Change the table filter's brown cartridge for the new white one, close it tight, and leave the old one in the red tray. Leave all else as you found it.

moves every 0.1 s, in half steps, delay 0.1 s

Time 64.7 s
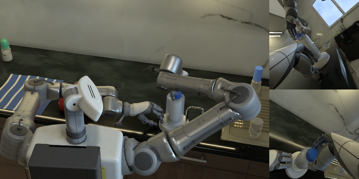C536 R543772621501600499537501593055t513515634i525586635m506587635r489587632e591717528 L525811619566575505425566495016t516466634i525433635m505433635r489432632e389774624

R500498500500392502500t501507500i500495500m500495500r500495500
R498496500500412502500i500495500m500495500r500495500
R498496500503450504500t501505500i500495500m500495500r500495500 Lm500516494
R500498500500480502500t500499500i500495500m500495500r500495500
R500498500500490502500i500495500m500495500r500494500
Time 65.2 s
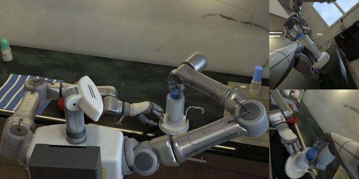C536 R543772621501600501458500591044t514521634i525581635m506581635r489581632e596726521 L525811619566575505425566495016t516466634i525433635m505433635r489432632e389774624

R498500500500492500500t500507498m500498499r500495500
R498500498500494500500t502527493i499487497m500495498
R500500498498514500500t505543485i498478494m500490497 Lm501517494
R500498498498556500500t506547481i497474491m500487496
R498498498500590500500t505546481i497473491m500485495
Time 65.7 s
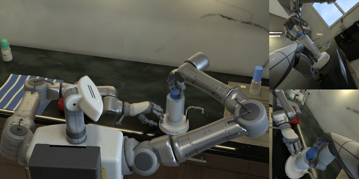C536 R543772621500600500456500590040t514523634i526578636m506579635r489575632e596726521 L525811619566575505425566495016t516466634i525433635m506433635r489432632e389774624

R496498501502606500500t505546481i497472491r500498500e483472528
R496498501500610500500t505545481
R496498501500610500500t505545481
R496498503500604498500t505545481e438420571
R496498501500590498500t505546481
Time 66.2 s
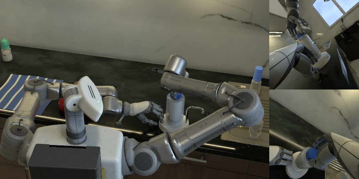C536 R543772621499600500545500589038t514524634i527578636m507579635r489573632e590717528 L524811619566575505425566495016t516466634i525433635m508433635r489432632e388774624

R498498500500576498500t506546481
R498498500500564498500t506546481
R498498500498556498500t506546481
R498498502498552498500t506546481e453470544
R498498500500548498500t506546481
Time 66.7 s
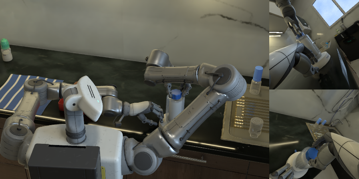C536 R543772621499600501589500546038t514524634i527578636m507579635r489573632e576703542 L524811619566575505425566495016t516466634i525433635m508433636r489432632e389774624

R498498500500542498500t506546481
R498498502500534500500t506546481 Lm498516493
Rt506546481
R500498502500510498500t506546481
Rt507546481m499485496
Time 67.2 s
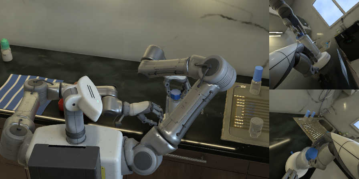C536 R543772621500600501599500513038t514524634i530577635m507579635r489573632e569698548 L524811619566575505425566495016t516466634i525433635m506434635r489432632e389774624

Rt507546481
R502498502500514500500t507546480i493473490
R502498502500530500500t507546480
R502498502500542500500t507547480 Lm500515494
R502498500498548500500t508547480m500485495e474498536
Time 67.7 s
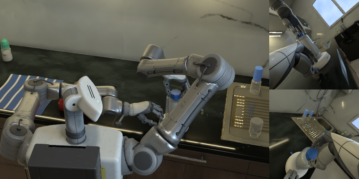C536 R543772621500600501600500506038t514524634i529576635m506579635r489573632e567697549 L524811619566575505425566495016t516466634i525433635m506434635r489432632e389774624

R502498498498542500500t508546480e488512535 Lm500515494
R502498498500526500500t508546480i493475491m500483494
Rt508546480
Rt508546480r500494498
Rt508545481
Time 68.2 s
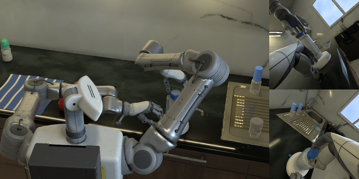C536 R543772622500600501598500481037t514524634i528575635m507581635r489573632e564698554 L524811620566575505425566495016t516466634i525433635m506433635r489432632e389774624

Rt504529491i496485496m500489497r500497499
Rt501505500i499497500m500498500r500501500 Lm499515495
R499496496t500499500i500501500m500501500r500502501
R499496496r500502501
R499496496i500501500m500501500r500503500 L497512496
Rt500501500i500501500m500501500 L493504497
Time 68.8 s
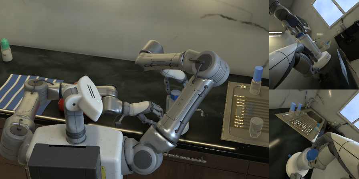C536 R543772621500600501598500480042t514521634i528577635m507581635r489573632e564698554 L524811619566575505425566495016t516466634i525433635m505434635r489432632e389774624

R498492498t500498499i500504500m500504500r500505500 L485490497m501514495
R498484498t499494499i499508500m500508500r500510500 L475466497
R497468496t499491499i498510500m500510500r500513500 L460446495t499503500i500497500m501506496r500497500
R499448494t498490500i497511500m500511500r500513500e498492492 L444436495t499506500i500494500m501485503r500494500
R507438484t499491500i498511500m500511500r500512500e509494482 L429438491t498509500i500491500m500483504r500491500
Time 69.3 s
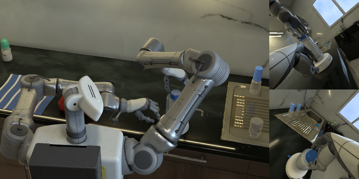C536 R543768621500600500598500479055t513515633i527584635m507589635r489583632e563697553 L520805619564576505424565495010t516466634i525433635m506447630r489432632e384768625

R528444466t499492501i499511500m500511500r500511500e528502464 L421446491t498511500i500489500m500481504r500489500
R549458446t499491500i499511500m500511500r500511500 L421456491t498512500i500489500m500482502r500489500
R561472435t498490500i499511500m500511500r500511500e546514434 L429462491t498512500i500489500m500483501r500489500
R560482433t498490500i500511500m500510500r500511500e535508430 L443468491t498511500i500489500m500485500r500489500
R556486440t498489500i500510500r500511500e528504433 L460478494t498511500i500489500m500487500r500489500
